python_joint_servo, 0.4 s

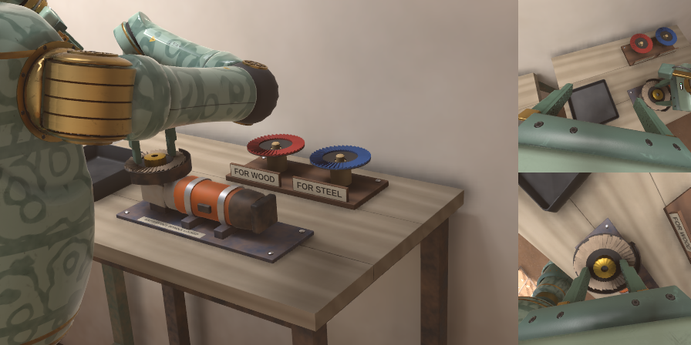R joints 82 5 -78 90 -150 125 156, 445 35 120, 0 0 -100, 88 -47 0, 54. L joints 85 68 -60 127 -128 88 -1, 492 241 268, 54 -29 -79, -54 -84 -6, 110. Torso joints 308. Base. Camera -576 -980 645, 74 56 -38, 58 -81 -7
right.servo_j([1.433, 0.094, -1.356, 1.572, -2.621, 2.180, 2.716])
right.gripper.move(0.054)
left.servo_j([1.481, 1.183, -1.053, 2.217, -2.242, 1.542, -0.018])
left.gripper.move(0.110)
torso.move(0.308)
base.move(0.000, 0.000, 0.000)

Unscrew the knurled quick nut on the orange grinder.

right.servo_j([1.429, 0.093, -1.357, 1.569, -2.623, 2.175, 2.717])
right.gripper.move(0.014)
